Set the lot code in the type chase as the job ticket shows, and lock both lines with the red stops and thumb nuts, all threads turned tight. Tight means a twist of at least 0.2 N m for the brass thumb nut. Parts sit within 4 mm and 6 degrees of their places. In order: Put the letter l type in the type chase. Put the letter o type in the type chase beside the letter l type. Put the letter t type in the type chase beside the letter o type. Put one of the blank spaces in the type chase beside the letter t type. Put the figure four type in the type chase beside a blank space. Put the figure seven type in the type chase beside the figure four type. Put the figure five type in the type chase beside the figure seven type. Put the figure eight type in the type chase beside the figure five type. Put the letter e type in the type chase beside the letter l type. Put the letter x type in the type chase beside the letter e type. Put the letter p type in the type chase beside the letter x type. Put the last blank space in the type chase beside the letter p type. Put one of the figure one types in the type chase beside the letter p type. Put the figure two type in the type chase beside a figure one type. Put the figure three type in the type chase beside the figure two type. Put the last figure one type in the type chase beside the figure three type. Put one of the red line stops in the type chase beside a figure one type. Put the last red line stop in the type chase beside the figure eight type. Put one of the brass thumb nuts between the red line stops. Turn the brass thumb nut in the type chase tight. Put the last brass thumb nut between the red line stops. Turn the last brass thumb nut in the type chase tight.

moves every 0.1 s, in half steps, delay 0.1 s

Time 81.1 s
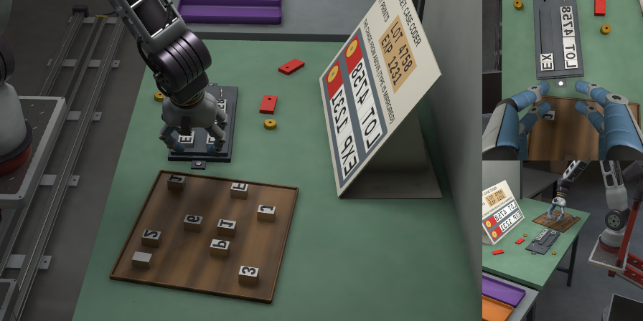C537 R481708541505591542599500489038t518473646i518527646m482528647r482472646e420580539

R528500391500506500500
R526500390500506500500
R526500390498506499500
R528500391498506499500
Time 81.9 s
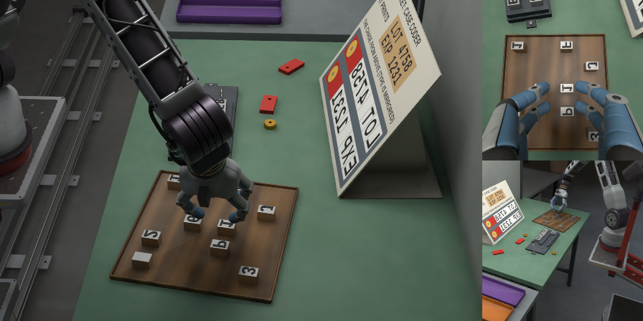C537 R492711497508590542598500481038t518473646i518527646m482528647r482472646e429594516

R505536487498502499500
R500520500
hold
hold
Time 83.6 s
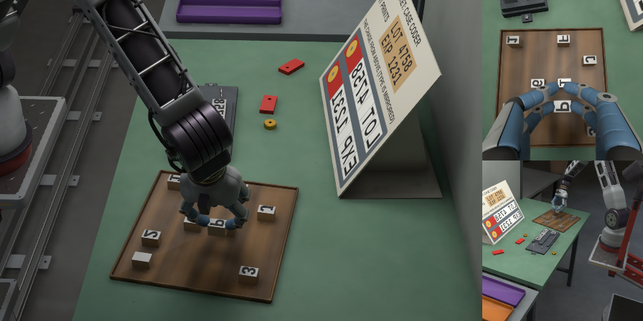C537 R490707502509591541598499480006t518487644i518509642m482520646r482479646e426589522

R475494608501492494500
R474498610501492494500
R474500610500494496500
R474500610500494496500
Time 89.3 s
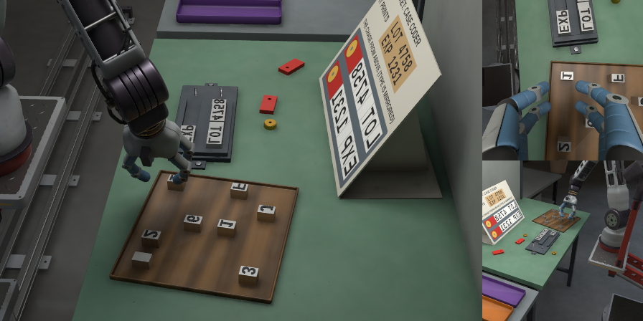C537 R464708520506591542599500486039t518473647i518528646m482528647r482472647e412579531

R482500388500506500500
R482502390498506499500
R483512395497506501500
R485524405499504502500
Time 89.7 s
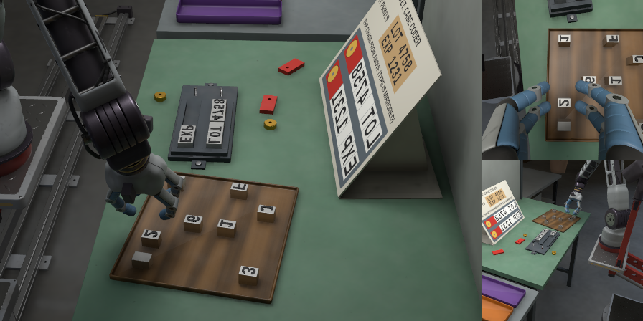C537 R461709497508591542598500482039t518473647i518528646m482528647r482472647e412583519

R491538437
R496540473
R500528496498502499500
hold
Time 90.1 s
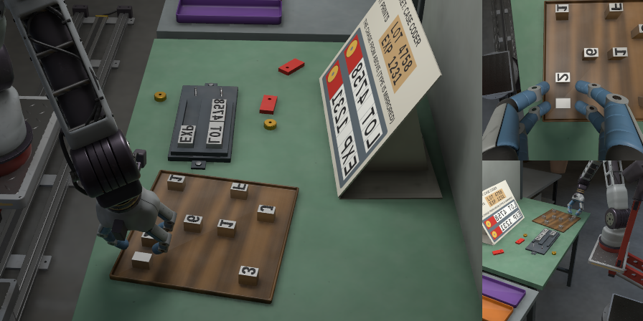C537 R460716489508590542598500481039t518473647i518528646m482528647r482472647e415588511

hold
hold
R499514502t500503500i500497500m500497500r500504500
R501528503t500507500i500493500m500493500r500507500
R502528501t500510500i500490500m500490500r500510500
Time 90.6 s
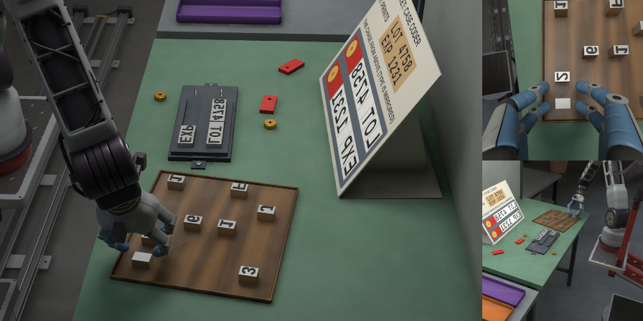C537 R460717489509591541598500480038t518473647i518527646m482527647r482473647e415589511

R500514500t500501500i500499500m500498500r500502500
R500504500t500504499i500494498m500493498r500507498
Rt500506498i500491497m500489496r500512496
Rt500509497i500488496m500486495r500514495
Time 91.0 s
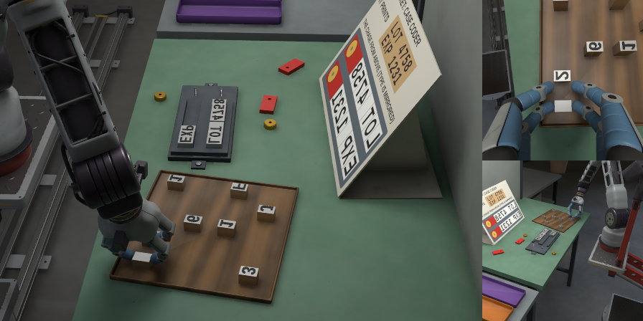C537 R460721489509591541598500480023t518480646i518520646m482522646r482479647e417590509

R500498500
R500480500m500487496
R501460503
R502436519
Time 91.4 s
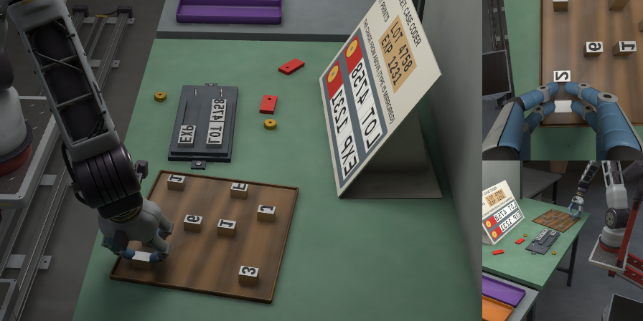C537 R460718489509591541598500480005t518488644i518510642m482521646r482480646e415588511

R505428543500498500500
R509446572499496497500
R514476597500494496500
R515494608501494494500
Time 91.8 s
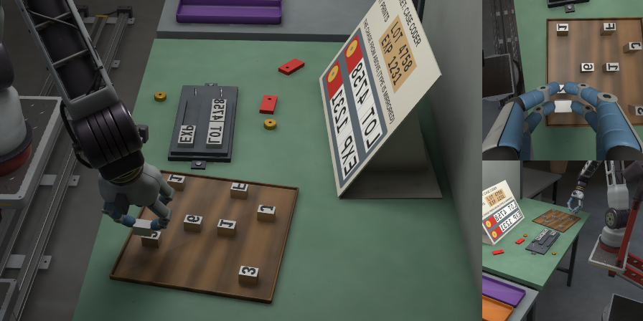C537 R461707500509591541598499482005t518488644i518509642m482521646r482480646e410581524

R514498610501494494500
R514500610500494496500
R514500610500494496500
R514500610501496494500
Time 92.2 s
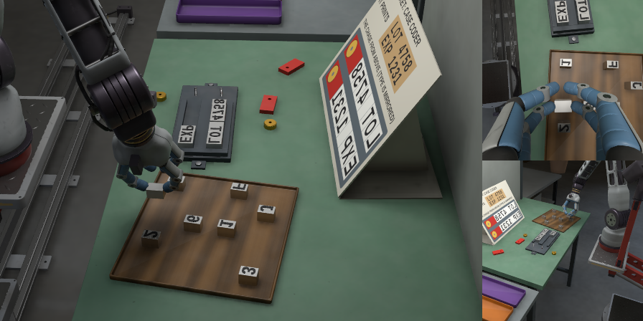C537 R464706523510591541599495486005t518488644i518509642m482521646r482480646e409577535

R514500610501496494500
R516498611501494494500
R516498611501494494500
R514500610501494494500
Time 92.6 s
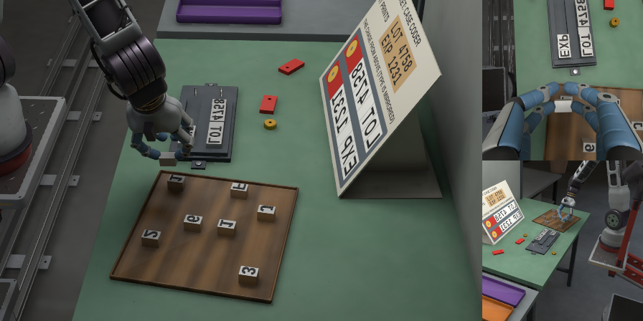C537 R467706546512590541599491490005t518488644i518509642m482521646r482480646e407574546

R515500608
R517500609500496496500
R517502609501494494500
R515514604501494494500
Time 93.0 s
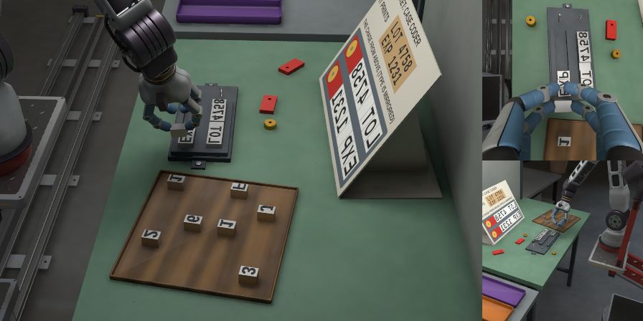C537 R470707569514590541599488494005t518488644i518509642m482521646r482480646e406574554

R512530591502496496500
R508542555
R504542520
R502528501501500498500
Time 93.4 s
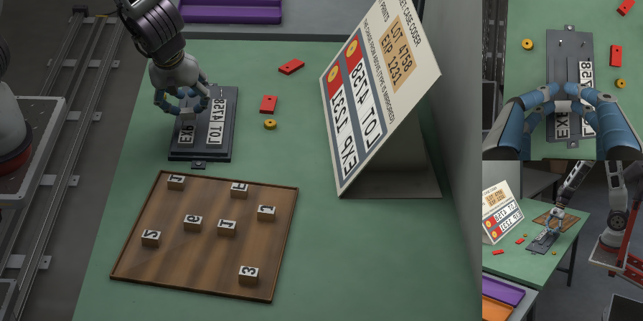C537 R472713584514590541599486496005t518488644i518509642m482521646r482480646e414576558

hold
hold
hold
hold
hold
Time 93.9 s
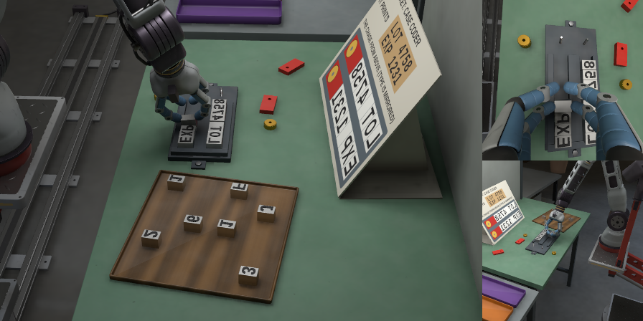C537 R472715584515590541599485496005t518488644i518509642m482521646r482480646e416577558

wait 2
R500504500
R500508500500502500500
R497508501
R495506502
R498506499502500505500
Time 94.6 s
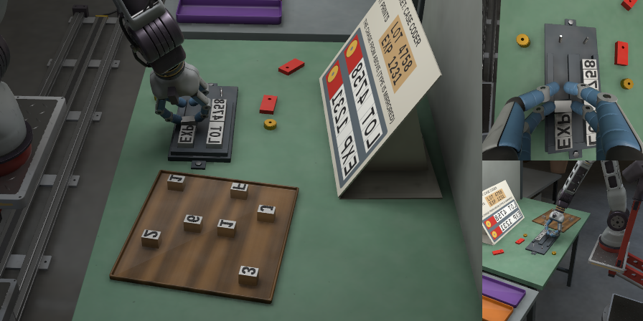C537 R472717584515590541599485495005t518488644i518509642m482521646r482480646e417577558

R504508497502500514500
R507510495501500521500
R509508496499500520500
R506506496500500513500
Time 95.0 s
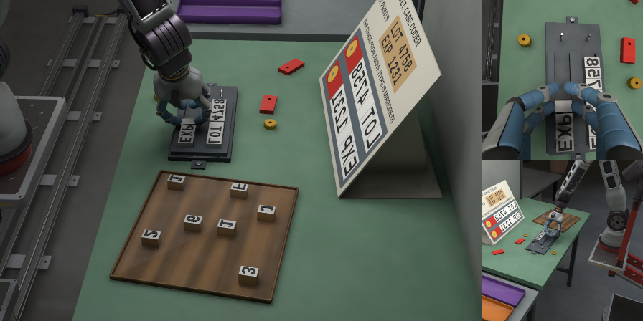C537 R472718583506591542600496495005t518488644i518509642m482521646r482480646e422580557

hold
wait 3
Rt500499500i500501500m500488496r500512496
Rt500495501i500506502m500493498r500506498
Rt500488503i500514504m500501500r500498500
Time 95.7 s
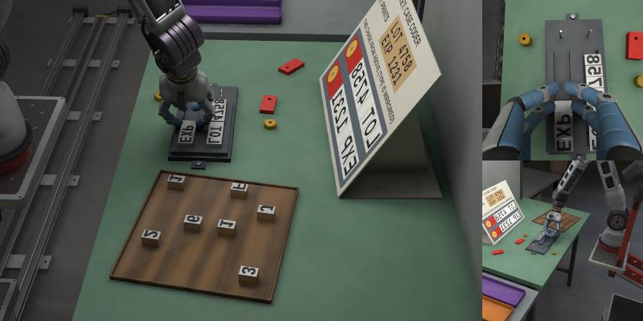C537 R473719583502591542600500495006t518488644i518510642m482521646r482480646e423580557

Rt500486503i500517504m500506501r500493501
Rm500506501r500492501
Rm500506500r500492501
Rt500498500m500505500
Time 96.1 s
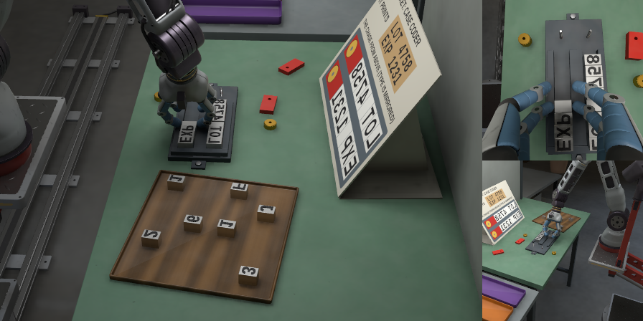C537 R473719583502591542600500495036t518474647i518526646m482525647r482475646e423580557

Rm500504500r500494501
Rm500501500
Rm500499500
R500496500
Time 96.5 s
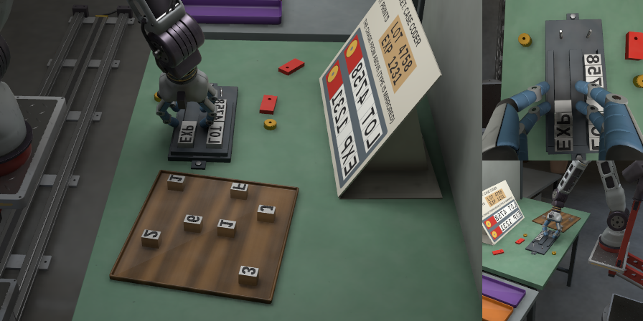C537 R473719583502591542600500495038t518473647i518527646m482529647r482472646e423580557

R500478500
R498460490500502500500m500499500r500501500
R496450460500504500500
R497458427500508500500r500503499
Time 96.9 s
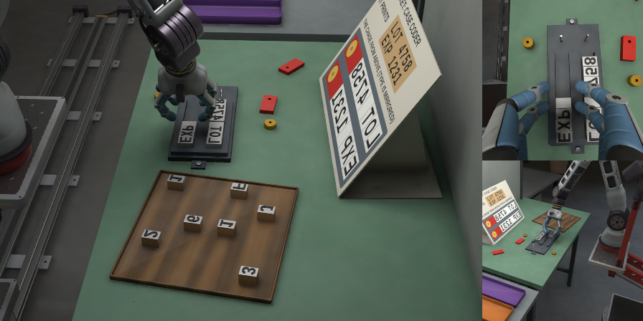C537 R472712580503591542600500494038t518473647i518527646m482528647r482470647e417577556

R495474403500510500500
R493492394499510502500
R490500390499510502500r500501500
R492504391500510500500
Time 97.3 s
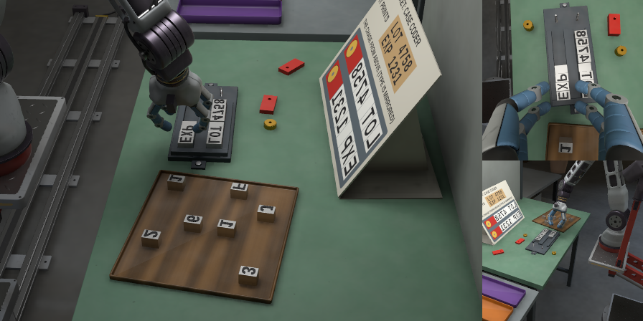C537 R471708559506591542599500487038t518473647i518527646m482528647r482472646e413576548

R491514393500510500500
R492526409499510502500
R497536445
R500538478
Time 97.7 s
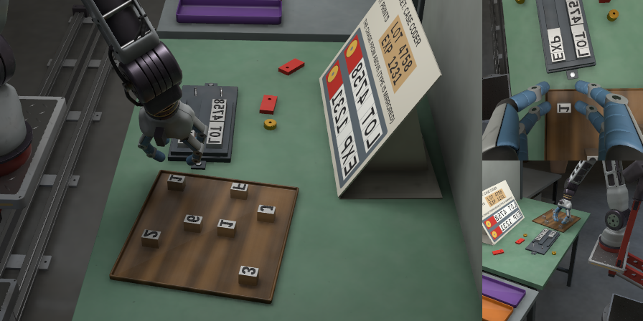C537 R470713541508590542598500480038t518473647i518527646m482528647r482473646e416579539

R500526496
hold
hold
R500514500t500501500
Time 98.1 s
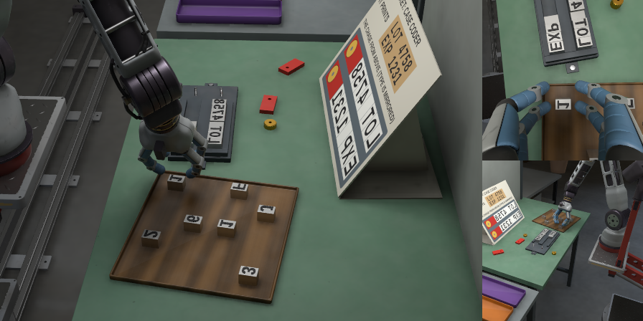C537 R470716540508591542598500481038t518473647i518527646m482528647r482473646e418580537

R500526500t500504500i500496500m500496500r500504500
R500524500t500507500i500493500m500492500r500507500
R500512500t500510500i500490500m500489500r500510500
Rt500502500i500498500m500497500r500502500
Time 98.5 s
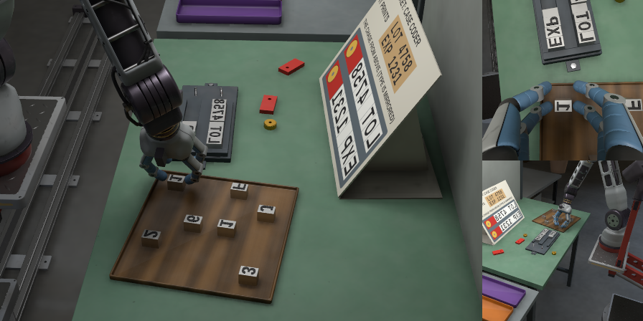C537 R470720540508591541598500481026t518479647i518521647m482522647r482478646e422582536

R500500500t500504499i500494498m500493498r500507498
R500482500t500505497i500490496m500489495r500512496
R501460503t500507497i500489496m500487495r500513495
R502436519
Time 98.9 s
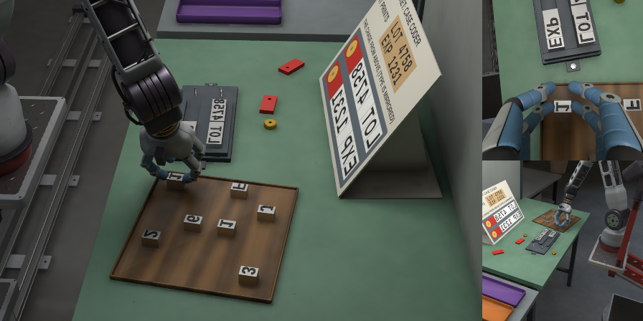C537 R470717540508591541598500480011t518485644i518512643m482520646r482479646e419580537

R503430542499498497500i500497499r500512496
R503448573499494493500
R502476597500490491500
R503494609501488489500
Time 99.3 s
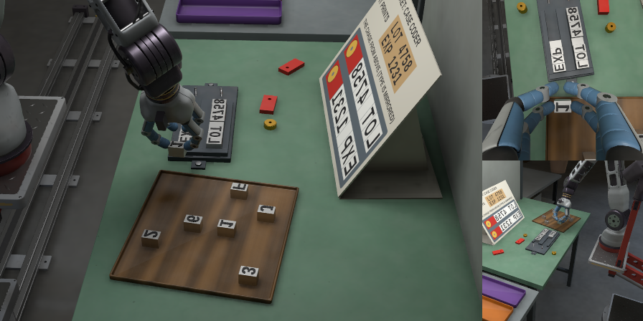C537 R471706554510591541599496484006t518487643i518509642m482520646r482479646e409575547

R505498610501488489500
R505500610500490491500
R505502610500490491500
R504516603500490491500
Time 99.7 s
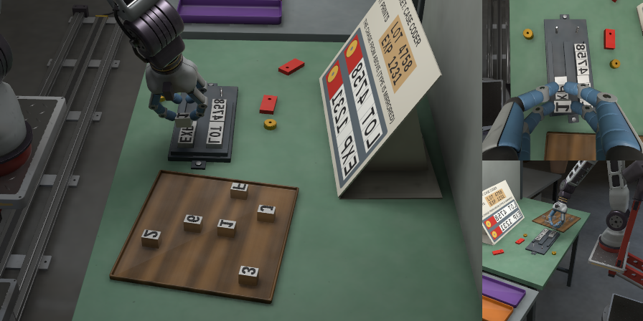C537 R472706577513590541599490492006t518487643i518509642m482520646r482479646e407574556

R504530589500492491500
R503542555
R501544521501498498500
R502530501
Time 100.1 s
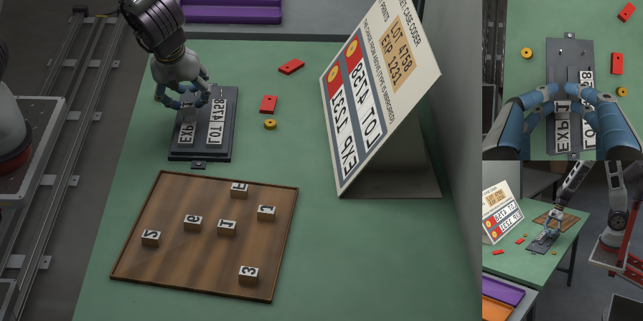C537 R472714589514590541599486496006t518487643i518509642m482520646r482479646e414576560

R501510498501500498500
hold
hold
hold
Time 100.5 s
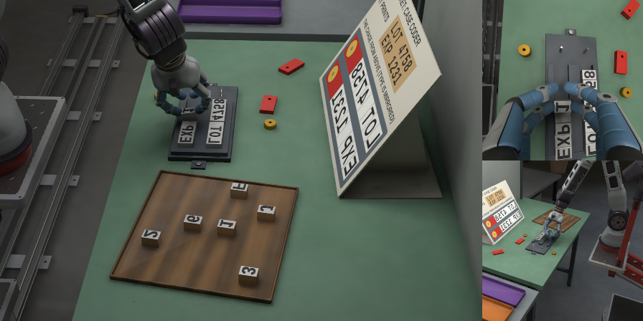C537 R472715589515590542599485496006t518487643i518509642m482520646r482479646e415577560

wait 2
R500504500
R500508500
R499510502
R497508501
R497508501500500504500
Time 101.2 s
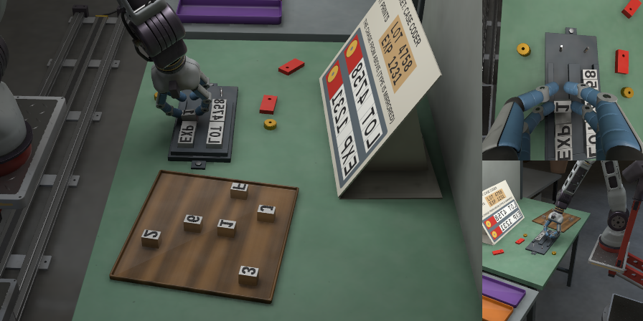C537 R472716589515590542599485496006t518487643i518509642m482520646r482479646e417577560

R504508497500500513500
R506510496502500519500
R509510496502500519500
R506508496501500516500
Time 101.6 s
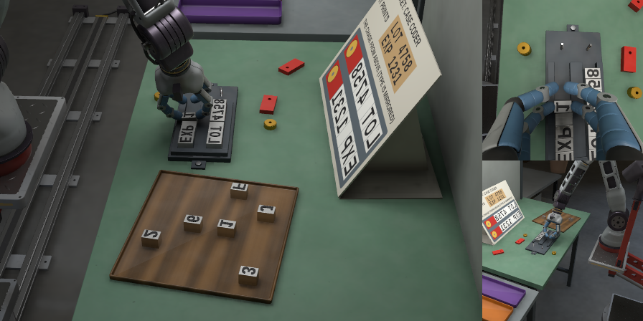C537 R473718588507590542600494496006t518487643i518509642m482521646r482479646e422580560

R504504497
hold
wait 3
Rt500498501i500502501m500490497r500509497
Rt500493502i500509503m500497499r500502499
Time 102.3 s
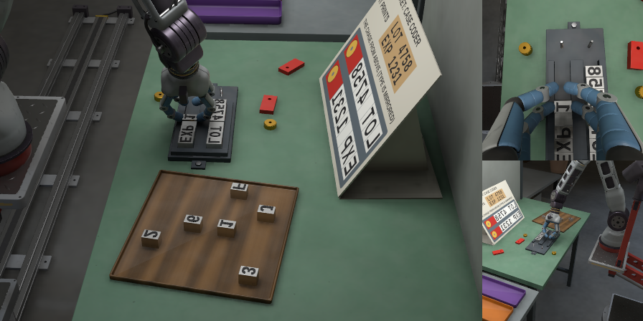C537 R473719588502591542600500496006t518487644i518510643m482521646r482479646e424580560

Rt500487503i500516504m500505501r500495501
Rt500487502i500516503m500507501r500493501
Rt500492501m500507501r500493501
Rm500507501r500493501
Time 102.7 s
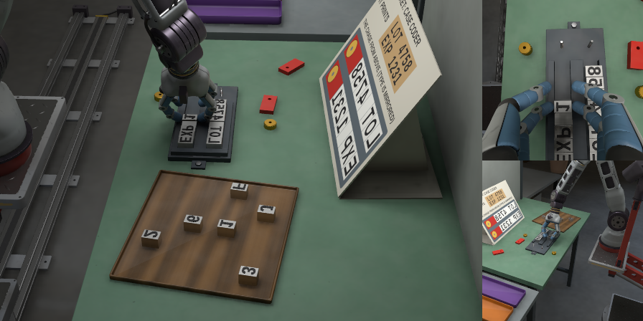C537 R473719588502591542600500496036t518473646i518525646m482525646r482475646e424580560

Rm500506501r500494501
Rm500505501
R500492500r500496501
R500474500
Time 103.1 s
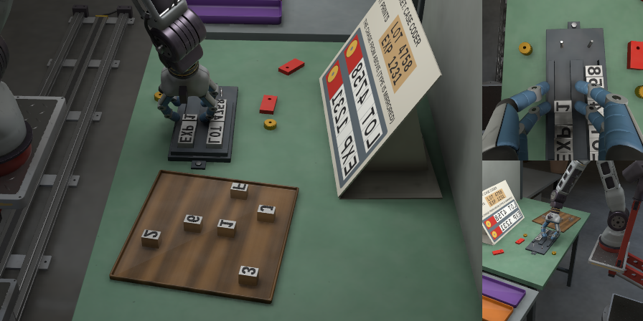C537 R473718588502591542600500496038t518473646i518527646m482529647r482471647e423580560

R498456481m500501500r500500501
R494448450500502500500m500498499r500502499
R491458419500504500500r500503499
R487480402500506500500
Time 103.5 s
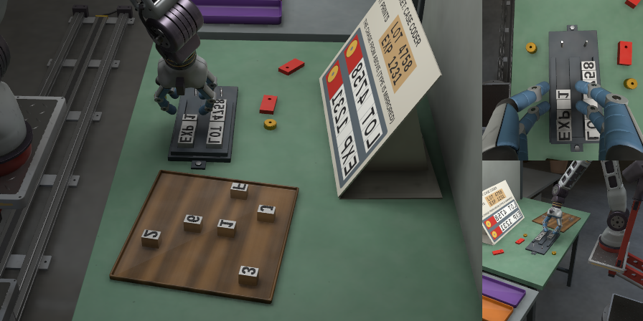C537 R472709579503590542600500495038t518473646i518527646m482529646r482472646e414576556

R486496394499506502500m500499500r500501500
R485500392497506501500
R488500391498506499500
R486502390
